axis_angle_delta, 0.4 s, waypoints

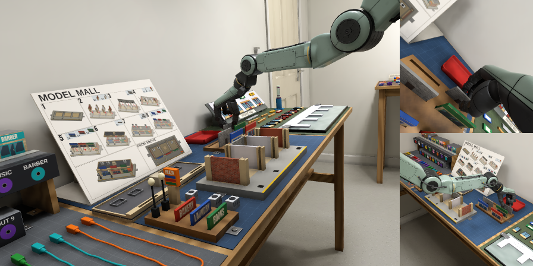R 693 -462 55, -5 -25 -97, 94 -34 4, 13, tips 19 40 149, 31 72 150, 8 72 150, -13 48 79. Base. Camera 523 670 281, 24 -95 -21, -97 -23 -10

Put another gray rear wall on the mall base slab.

position: 0.0 0.0 0.1; rotation: -0.54 -0.84 0.07 0.1; gripper: 0.2; thumb: 0.0 0.6 0.0; index: -0.1 -0.5 0.0; middle: 0.0 -0.6 0.0; ring: 0.0 0.0 0.0
base: 0.0 0.0 0.0
